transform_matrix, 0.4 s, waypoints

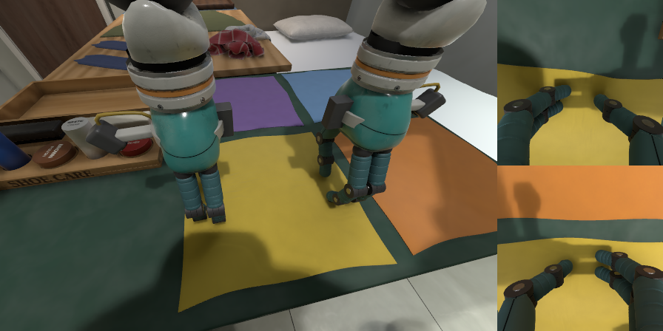R 331 -176 818, -1 0 -100, -100 0 1, 27, tips 0 -18 146, 12 27 147, -12 26 147. L 342 9 818, 0 1 -100, 100 1 0, 33, tips 0 26 146, 12 -19 147, -12 -29 147. Base. Head -12 48. Camera 184 -16 1042, 65 -14 -74, -21 -98 0
right matrix: 0.002 -1.000 -0.007 0.331 -1.000 -0.002 -0.002 -0.176 0.002 0.007 -1.000 0.818; gripper: 0.027; thumb: 0.000 -0.018 0.146; index: 0.012 0.027 0.147; middle: -0.012 0.026 0.147
left matrix: -0.009 1.000 0.001 0.342 1.000 0.009 0.006 0.009 0.006 0.001 -1.000 0.818; gripper: 0.033; thumb: 0.000 0.026 0.146; index: 0.012 -0.019 0.147; middle: -0.012 -0.029 0.147
base: 0.000 0.000 0.000
head: -0.209 0.839

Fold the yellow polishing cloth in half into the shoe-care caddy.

right matrix: -0.001 -1.000 0.006 0.335 -1.000 0.001 -0.001 -0.177 0.001 -0.006 -1.000 0.815; gripper: 0.019; thumb: 0.000 -0.010 0.146; index: 0.012 0.026 0.147; middle: -0.012 0.025 0.147
left matrix: -0.009 1.000 -0.001 0.342 1.000 0.009 0.007 0.010 0.007 -0.001 -1.000 0.815; gripper: 0.029; thumb: 0.000 0.025 0.146; index: 0.012 -0.015 0.147; middle: -0.012 -0.028 0.147
